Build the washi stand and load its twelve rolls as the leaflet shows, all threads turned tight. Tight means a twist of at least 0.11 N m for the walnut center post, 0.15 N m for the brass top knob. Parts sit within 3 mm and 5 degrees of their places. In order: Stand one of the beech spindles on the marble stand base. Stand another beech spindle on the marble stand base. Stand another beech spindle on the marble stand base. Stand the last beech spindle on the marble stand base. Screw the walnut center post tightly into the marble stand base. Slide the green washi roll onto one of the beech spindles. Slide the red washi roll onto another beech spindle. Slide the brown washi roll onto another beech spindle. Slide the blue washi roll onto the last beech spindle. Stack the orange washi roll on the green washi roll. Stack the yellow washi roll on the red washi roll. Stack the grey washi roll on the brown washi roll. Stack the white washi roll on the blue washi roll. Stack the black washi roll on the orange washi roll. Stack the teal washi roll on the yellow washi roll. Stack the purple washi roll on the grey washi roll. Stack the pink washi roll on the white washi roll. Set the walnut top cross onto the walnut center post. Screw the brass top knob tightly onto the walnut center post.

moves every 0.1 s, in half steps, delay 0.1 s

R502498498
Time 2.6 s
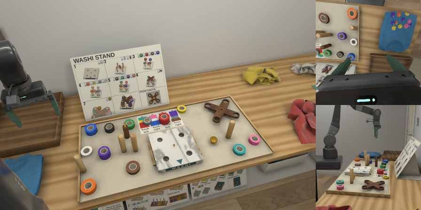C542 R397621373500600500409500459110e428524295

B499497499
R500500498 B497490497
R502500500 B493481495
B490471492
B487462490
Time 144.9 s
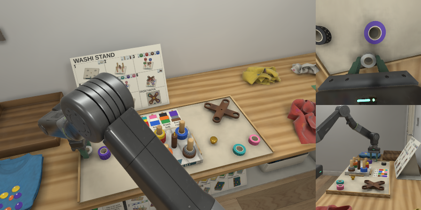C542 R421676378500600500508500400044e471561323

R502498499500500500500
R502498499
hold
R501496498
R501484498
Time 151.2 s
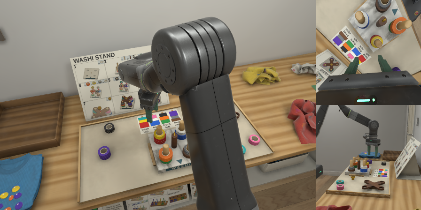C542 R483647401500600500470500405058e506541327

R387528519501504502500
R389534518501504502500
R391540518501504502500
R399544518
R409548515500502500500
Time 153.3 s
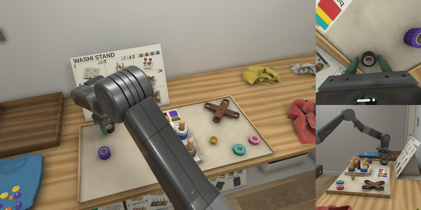C542 R439675409500600500465500406058e479568340

R503498497500500500480
hold
hold
hold
hold
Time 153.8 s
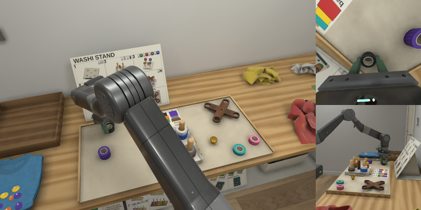C542 R439675408500600500465500406042e479568340

hold
R502498499500500500495
R502494499
R505484497
R513468493
R530450480
R551436464500498500500
R572430450
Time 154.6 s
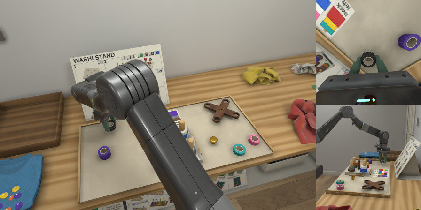C542 R445666404500600500465500406042e485559335

R586434443500500500500
R591444437
R595450434
R596454434
R598458433
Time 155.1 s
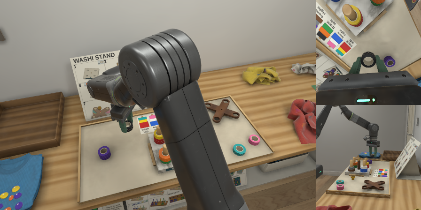C542 R469651388499600500465500406042e503538320

R600464433
R600470433
R598478433
R591486437
R570500451
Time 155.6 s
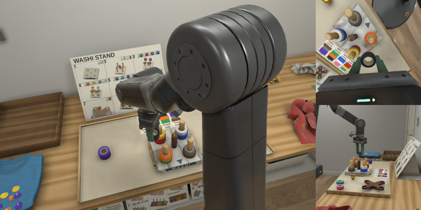C542 R495644370499600500465500406042e520526303

R547512467
R523512486
hold
hold
R500500500
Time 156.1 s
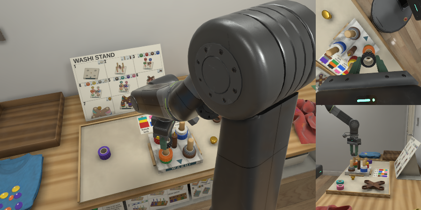C542 R501646366500600500465500406042e523525300

hold
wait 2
R499514498
R499530496
R499544498
R500552500
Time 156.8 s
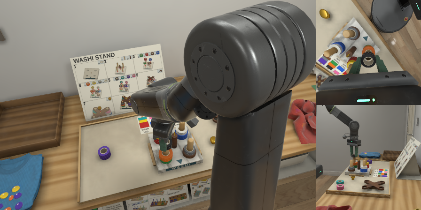C542 R501650365500600500465500406042e521526304

R502548499
R501534498
R499516498
hold
hold
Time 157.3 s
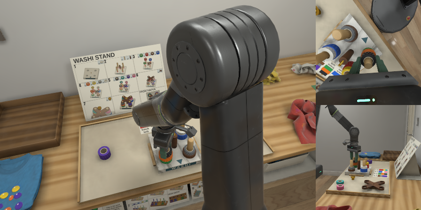C542 R501659365500600500465500406042e517529309

R500502500500500500510
hold
hold
hold
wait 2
R501488498
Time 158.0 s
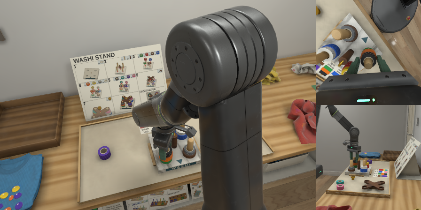C542 R501660366500600500465500406052e517529310

R501474498
R517458494
R542442485
R573444479500502500510
R603462475500504500500
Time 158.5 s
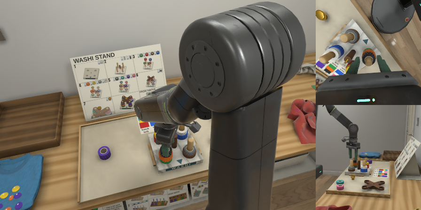C542 R507650364500600500465500406052e526524300

R622486483500504500500
R628504494499504498500
R628518506499504498500
R624528515499504498500
R621534527499506498500
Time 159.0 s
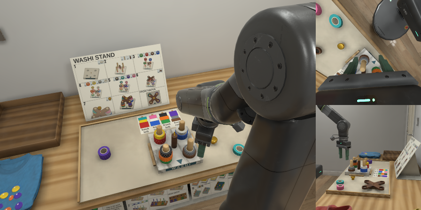C542 R540649362499600500461500408062e536523300

R617540538
R609546546501504498500
R600552553501504498500
R581550549
R553546538
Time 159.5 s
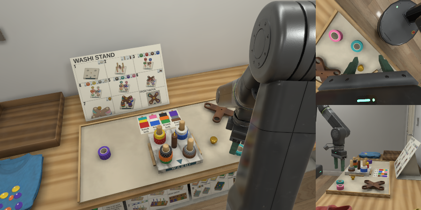C542 R569661373499600500458500409062e547531321

R528534522
R511516510
hold
R498500499500502500500
hold
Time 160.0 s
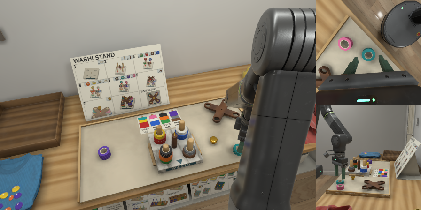C542 R575667377500600500458500409062e549535327

R499500498
hold
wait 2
R499518498
R499536498
R500540500
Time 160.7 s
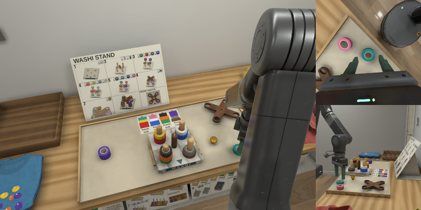C542 R575670377500600500457500410062e550537330

R499534498
R499520498
R499506498
hold
R499498498502500499480
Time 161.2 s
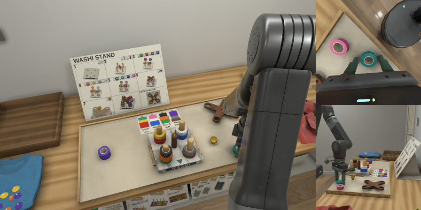C542 R575676377500600500457500410062e551539334

R499498498
hold
hold
hold
hold
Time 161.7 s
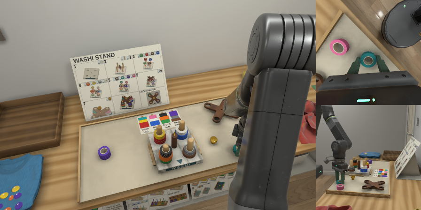C542 R575676377500600500457500410047e551539333

hold
R499498498500500500493
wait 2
R496482499500500500504
R489464499
R467440500
R441424505
R414422510
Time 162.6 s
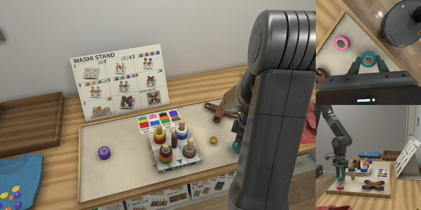C542 R570666378500600500457500410047e546533324

R396430512
R386440513
R380448515
R376456516
R374464514
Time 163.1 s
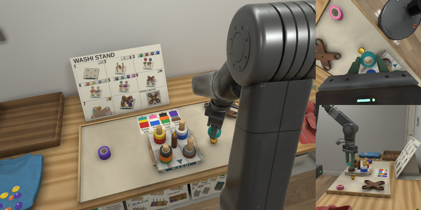C542 R541649382501600500457501410047e533528313

R372470517
R372476517
R374486516
R382496514
R408510511
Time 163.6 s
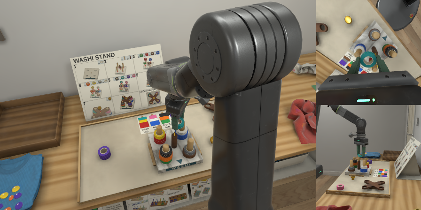C542 R506643386501600500457500410047e520530314

R440518507
R472516503
R492506500
hold
R502500499
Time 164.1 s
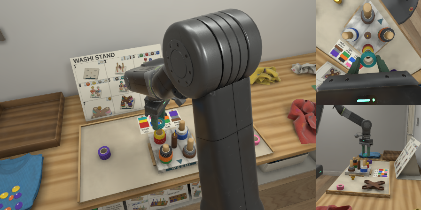C542 R495646388500600500457500410047e516532316

hold
hold
hold
R501512498500498500500
R502526499
